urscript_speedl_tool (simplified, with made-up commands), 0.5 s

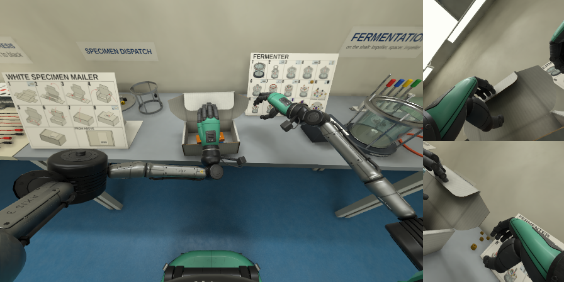R 209 357 515, -34 77 55, -40 -64 66, 47, tips 15 16 124, 21 78 125, 4 78 125, -12 79 122, -27 80 109. L 2 338 448, -7 16 98, 2 99 -16, 54, tips 15 -16 124, 21 -83 126, 4 -85 124, -12 -83 121, -27 -80 110. Base. Head 0 40. Camera 1296, 0 73 68, 100 0 0

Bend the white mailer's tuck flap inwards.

right: speedl(in_tool([0.000, 0.000, 0.000, 0.00, 0.00, 0.00]), a=5)
right: rq_move(130)
right: set_thumb([0.000, 0.000, 0.000])
right: set_index([0.000, 0.000, 0.000])
right: set_middle([0.000, 0.000, 0.000])
right: set_ring([0.000, 0.000, 0.000])
right: set_little([0.000, 0.000, 0.000])
left: speedl(in_tool([-0.033, -0.042, -0.091, -0.23, 0.10, 0.03]), a=5)
left: rq_move(138)
left: set_thumb([0.000, 0.000, 0.000])
left: set_index([0.000, 0.006, -0.001])
left: set_middle([0.000, 0.010, 0.001])
left: set_ring([0.000, 0.000, 0.000])
left: set_little([0.000, 0.000, 0.000])
set_base([0.000, 0.000, 0.000])
set_head([0.00, 0.00])
